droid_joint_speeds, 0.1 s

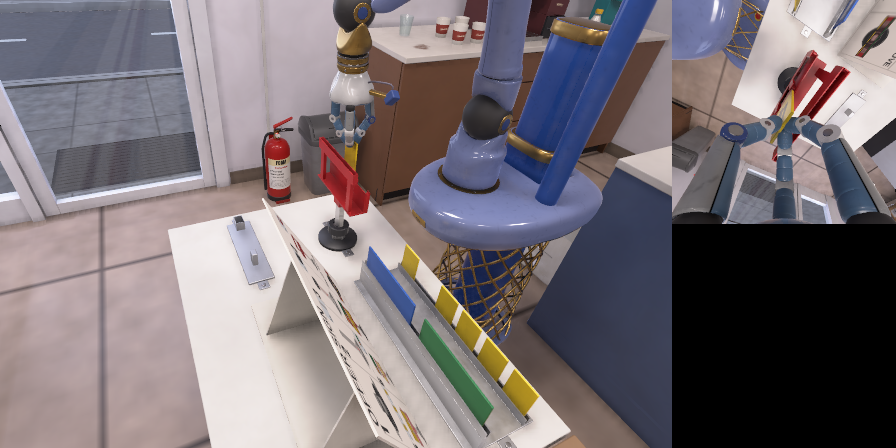R joints -12 3 -16 112 0 69 -3, 406 -25 276, -7 -2 -100, 100 -1 -7, 1, tips 0 -11 146, 6 5 146, -6 5 145. Torso joints 514. Base. Camera 771 654 658, -35 -70 -62, -91 41 5

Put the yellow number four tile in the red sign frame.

[0.00, 0.02, 0.00, 0.04, 0.01, -0.06, 0.00, 1.00, 0.000, 0.000, 0.000, 0.000, 0.000, 0.000, 0.000, 0.000, 0.000, 0.000, 0.000, 0.000, 0.00]
